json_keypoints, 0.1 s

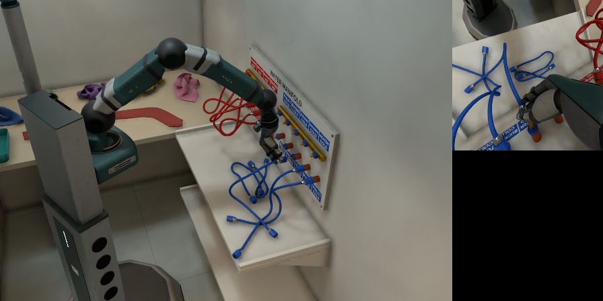R 507 -431 1006, 5 -70 -72, 18 71 -68, 14, tips 15 32 126, 22 61 128, 3 62 128. Base. Camera -600 -1247 2046, 58 56 -59, 70 -72 0
{"arm": {"points": [501.2, -347.8, 1091.6, 504.3, -443.5, 1017.2, 510.4, -419.0, 993.9], "thumb": [14.7, 32.2, 126.2], "index": [22.5, 61.0, 127.8], "middle": [2.5, 61.9, 128.4]}, "base": [0.0, 0.0, 0.000]}

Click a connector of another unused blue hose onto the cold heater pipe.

{"arm": {"points": [508.2, -351.6, 1091.9, 512.3, -443.0, 1013.5, 516.5, -428.5, 999.6], "thumb": [16.3, 61.5, 115.4], "index": [21.0, 47.8, 123.8], "middle": [4.0, 49.3, 123.3]}, "base": [-0.1, 0.0, 0.000]}
